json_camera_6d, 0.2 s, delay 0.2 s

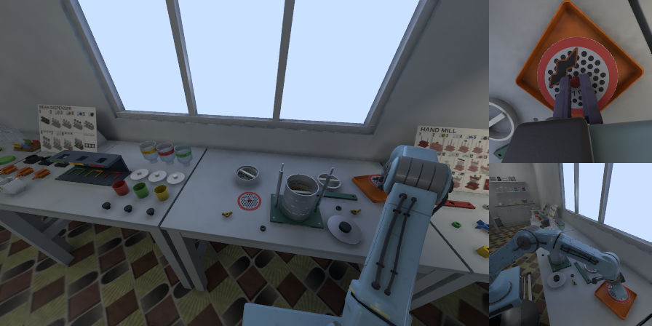R 653 76 786, 22 50 84, 85 32 -41, 12. Camera 601, 0 -80 -60
{"arm": {"position": [0.653, 0.076, 0.786], "rotation": [0.472, -0.807, 0.355, 0.853, 0.318, -0.413], "gripper": 0.012}}

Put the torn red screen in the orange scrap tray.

{"arm": {"position": [0.653, 0.086, 0.794], "rotation": [0.473, -0.807, 0.354, 0.853, 0.318, -0.414], "gripper": 0.000}}
